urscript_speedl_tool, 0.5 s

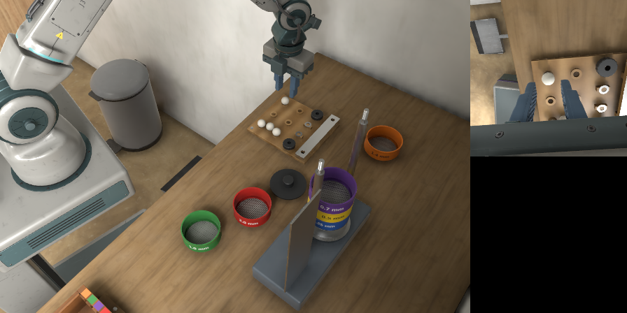R 84 760 789, 0 100 0, 76 0 -64, 32. Base. Camera 822, -4 79 61, 100 5 0

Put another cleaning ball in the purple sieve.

speedl(in_tool([-0.001, -0.001, 0.009, 0.00, 0.00, 0.00]), a=5)
rq_move(182)
set_base([0.000, 0.000, 0.000])
